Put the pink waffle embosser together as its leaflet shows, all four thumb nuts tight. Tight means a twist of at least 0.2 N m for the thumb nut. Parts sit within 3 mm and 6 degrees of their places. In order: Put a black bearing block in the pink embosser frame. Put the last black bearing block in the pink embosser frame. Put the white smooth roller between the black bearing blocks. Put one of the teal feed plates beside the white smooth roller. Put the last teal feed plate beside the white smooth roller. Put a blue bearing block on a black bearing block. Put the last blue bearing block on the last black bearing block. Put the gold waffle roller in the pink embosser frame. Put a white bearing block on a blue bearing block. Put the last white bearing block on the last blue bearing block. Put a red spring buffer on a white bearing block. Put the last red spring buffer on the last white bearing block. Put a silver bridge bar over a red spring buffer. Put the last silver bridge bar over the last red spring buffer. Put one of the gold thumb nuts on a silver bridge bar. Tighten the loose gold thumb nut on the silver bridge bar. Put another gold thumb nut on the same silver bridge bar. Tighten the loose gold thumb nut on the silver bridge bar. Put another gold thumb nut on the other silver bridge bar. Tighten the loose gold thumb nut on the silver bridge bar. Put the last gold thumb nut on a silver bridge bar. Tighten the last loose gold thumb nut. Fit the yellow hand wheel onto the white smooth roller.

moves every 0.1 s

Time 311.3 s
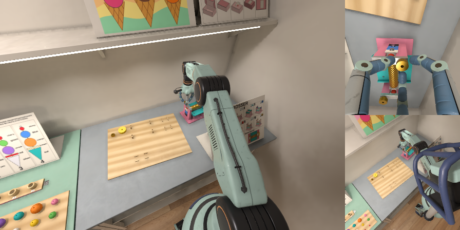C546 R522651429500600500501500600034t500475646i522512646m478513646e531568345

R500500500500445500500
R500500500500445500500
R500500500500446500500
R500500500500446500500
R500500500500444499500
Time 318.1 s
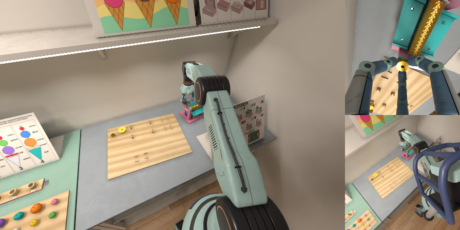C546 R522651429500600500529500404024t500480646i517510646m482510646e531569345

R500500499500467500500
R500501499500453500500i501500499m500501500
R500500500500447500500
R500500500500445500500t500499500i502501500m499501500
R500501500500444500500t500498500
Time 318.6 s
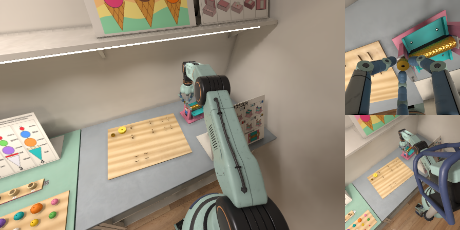C546 R522651429500600500592500460029t500478646i519511646m481511646e531568345

R500500500500444500500i502501501m498501501
R500500500500446500500t500498501
R500500500500446500500
R500500500500446500500
R500500500500445500500
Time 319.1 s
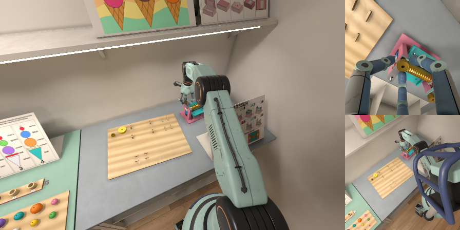C546 R522651429500600500581500559033t500475647i521512646m479512647e531568345

R500501500500445499500
R500501500500446499500i501501500
R500500500500446500500
R500500500499446500500
R501500500499446500500
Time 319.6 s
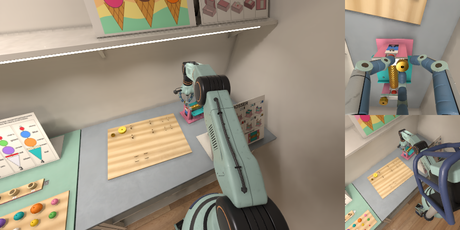C546 R522651429500600500491500600034t500475647i522513647m479512647e531568345

R500501500500445500500
R500500500500445500500
R500500500500445500500
R500500500500445500500
R500500500500446500500
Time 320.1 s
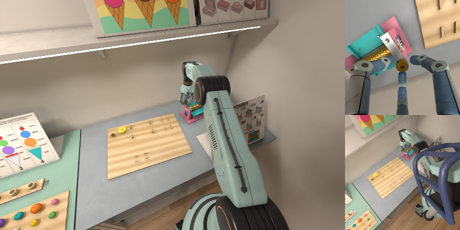C546 R522651429499600500410499543034t500475647i522513647m479512647e531568345

R500500500500446499500
R500501500500445499500
R500500500500445500500
R500500500500445500500
R500500500500445500500
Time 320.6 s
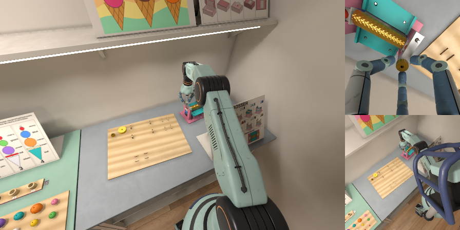C546 R522652429500600500417500445034t500475647i522513647m479512647e531569345

R500500500500444500500
R500500500500446500500
R500500500500450500500
R500501500500468500500
hold
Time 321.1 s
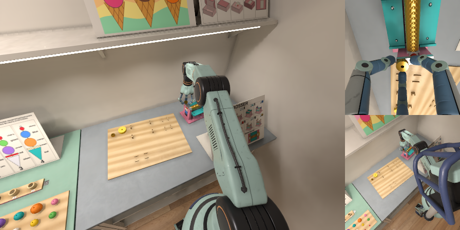C546 R522652429500600500491500400034t500475647i522513647m479512647e531569345

R500500500
hold
R500500500500500500500t500506500i496498500m504498500
hold
Rt500506500i496497500m505498500
Rt500501500i498499500m501500500
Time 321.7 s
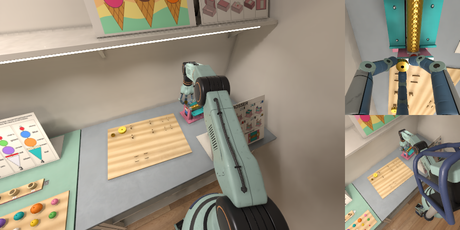C546 R522652429500600500493500400026t500480647i519511647m482510647e531569345

Rt500504498i496497498m504498498
Rt500508496i492495495m508495495
R500500500500504500500i491495495m509495495
R500499500500522500500t500510496i490494495m511494495
R500499500500541500500t500512494i487493493m513492493
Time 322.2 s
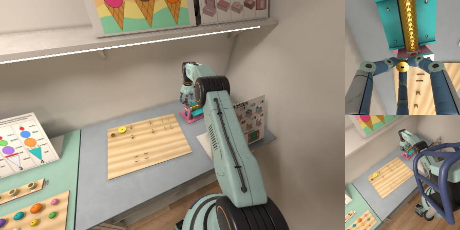C546 R522652429500600500470500405021t500482646i517509645m485510645e531569345

R500499500500551500500t500513494i485492492m514490492
R500499499500552500500m513490492
R500499499500552500500
R500499500500552500500i486493493
R500499500500552500500
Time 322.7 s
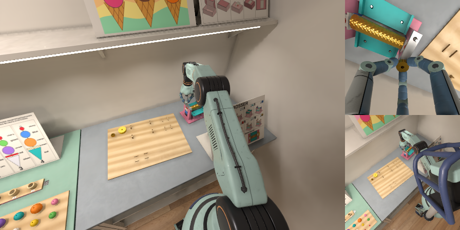C546 R522652429500600500404500471020t500482646i516509645m485510645e531569345

R500499499500553500500
R499499499500553500500
R499499500500553500500
R500499500500553500500i487494494m512490493
R500499499500552500500
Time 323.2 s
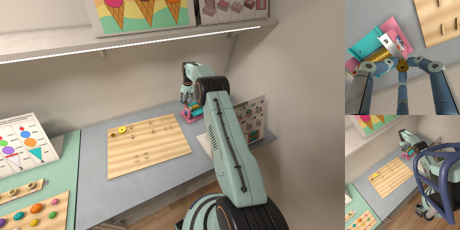C546 R522652429500600500423500564020t500482646i516509645m485509645e531569345

R499499500500553500500
R499499500500553500500
R500499500501553501500t500511495i488494494m512491493
R500499500501552501500
R500499500500553500500i489494494
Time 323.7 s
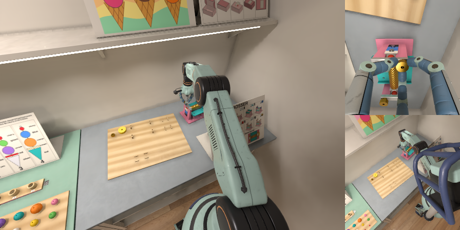C546 R522652429500600500512500599020t500482646i515509645m484509646e531569345

R499499500500552500500
R499499500500553500500
R500499500500552500500
R500499500500552500500t500510495i490494494m512492493
R500499500501553500500
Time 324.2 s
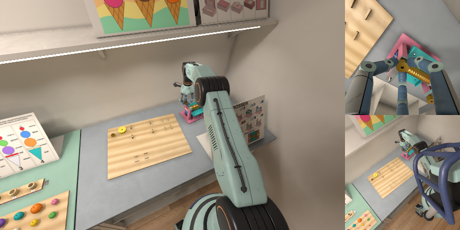C546 R522652429500600500589500545021t500482646i516509645m484509646e531569345

R500499500501552500500
R499499500500553500500t500511495i489494494m512491493
R499499500500552500500i488493494m513490493
R500499500500552500500t500512494i487493493m513490492
R500499500501553500500
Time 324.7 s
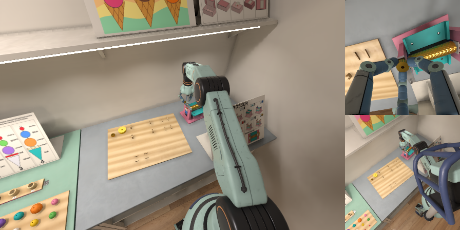C546 R522652429500600500586500450020t500482646i516509645m484510645e531569345

R500499500501553500500
R500499500500553500500
R500499500500549500500
R500499500500530500500
R500499500500511500500
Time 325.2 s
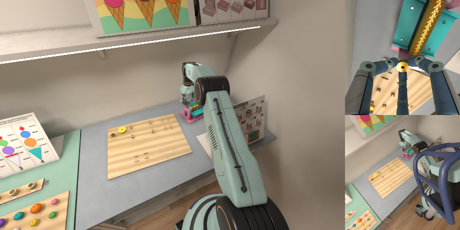C546 R522652429500600500527500404020t500482646i516509645m485510645e531569345

hold
hold
R500498499t500509496i490494495m510492494
R500497499500498500500t500503499i496498499m503497499
R500497500500492500500t500499500i501501500m499501500
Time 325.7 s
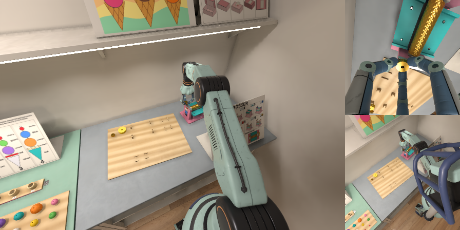C546 R522652428500600500529500404022t500481646i517510646m484510646e531569345

R500498500500483500500t500497500i503502500m497502500
R500499499500467500500t500497499
R500500499500453500500
R500500500500447500500t500498500m498501500
R500500500500445500500t500498501i502501501m498501501
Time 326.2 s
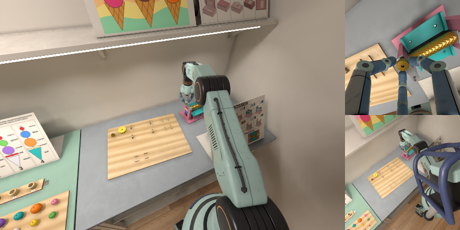C546 R522651429500600500587500451029t500478646i519511646m481511646e531568345

R500500500500445500500t500498501m498501501
R500500500500445500500t500498501i502501501m498501501
R500501500500444500500
R500501500500445500500t500499500
R500500500500445500500m499500500
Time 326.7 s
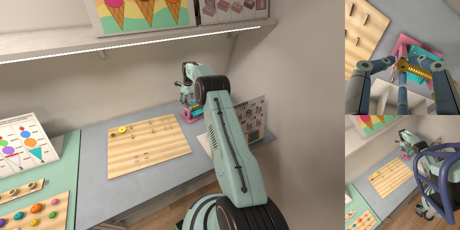C546 R522652428500600500591500542033t500475647i521512647m479512647e531568345

R500500500500446500500
R500500500500445500500
R500500500499445499500
R500500500500446499500
R500500500500445500500
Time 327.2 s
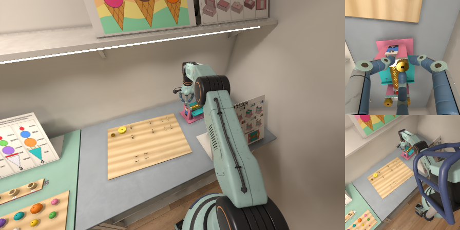C546 R522652428500600501500499600033t500475647i521512647m478512647e531568345

R500500500500445500500
R500500500500445500500
R500500500500444500500
R500500500500445499500
R500500500500446499500
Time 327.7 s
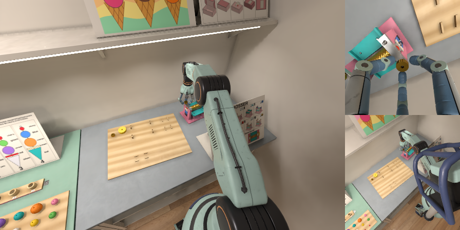C546 R522652428500600501414500551033t500475647i521512647m478512647e531568345

R499500500499445500500
R500500500499445500500
R500501500500445500500
R500500500500445500500
R500500500500445500500
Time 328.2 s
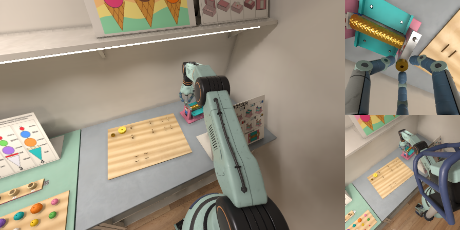C546 R522652428500600500412500452033t500475647i521512647m478512647e531569345

R500500500500446500500
R500500500500446500500
R500500500501446500500
R500500500501449500500
R500500500500467500500
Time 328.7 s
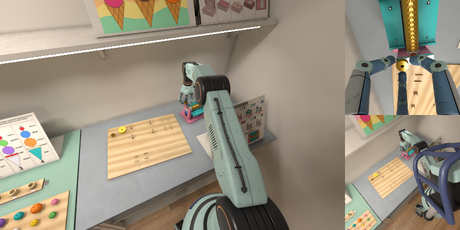C546 R522652428500600500484500401033t500475647i521512647m478512647e531568345

hold
hold
hold
Rt500505500i496497500m504498500
hold
Rt500505500i496497500m504498500
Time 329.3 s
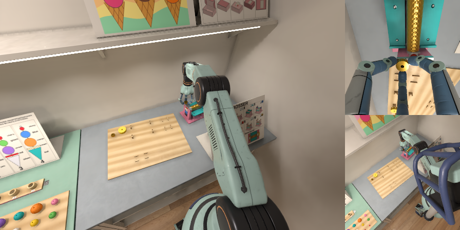C546 R522652428500600500494500400026t500479647i518510647m481511647e531569345

Rt500502499i497499499m503498499
Rt500507497i491495496m509495496
Rt500507497i490494495
R500500500500511500500i492495496m506496497
R500499500500532500500t500507497i491495495m507496496
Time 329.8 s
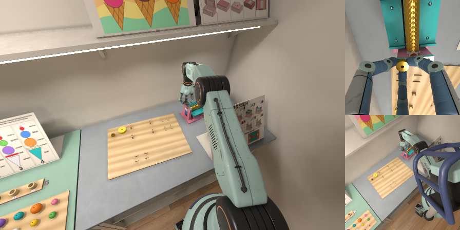C546 R522652428500600500487500401021t500481646i517509646m485509645e531569345

R500499500500548500500t500508496i489494494m509494495
R500500500500553500500t500509496
R500499500500552500500t500510495i487493493m511493494
R500499500500552500500t500512494i484491491m513491492
R500499500500552500500t500513494i483491491m515491492
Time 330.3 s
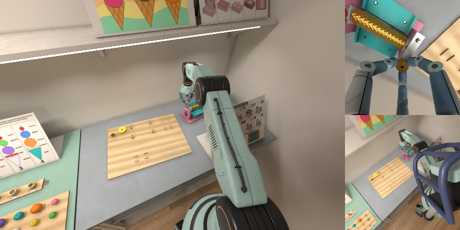C546 R522652429500600500412500453021t500481646i516509646m485509645e531569345

R500499499500552500500t500513494i483491490m515490491
R500499499500552500500i483490490
R500499500500553500500
R500499500500553500500i484491491
R500499499500552500500
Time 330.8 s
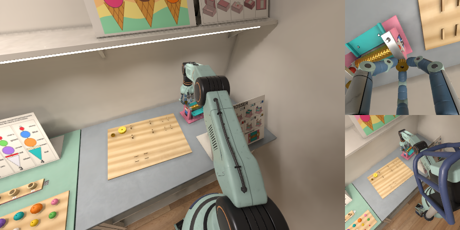C546 R522652429500600500417500556020t500481646i516509645m485509645e531569345

R500499499500553500500
R500499499500552501500
R500499499500553501500
R499499499500552500500
R499499499500552500500
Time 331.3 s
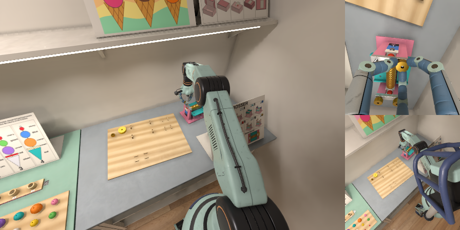C546 R522652429500600500492500600020t500481645i515509645m485509645e531569345

R499499499500553500500
R499499499500552500500
R499499499500552500500
R499499499500553500500
R499499500501553500500
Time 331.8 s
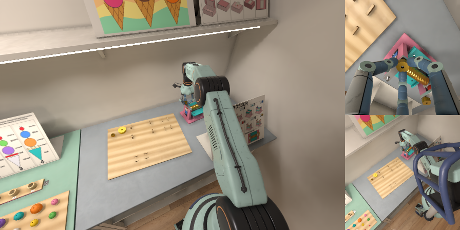C546 R522652428500600500585500553020t500482645i515509646m485509645e531569345

R499499500501552500500
R499499500500553500500
R499499500500552501500
R499499500501553500500
R499499500500552500500i485490491m514489491
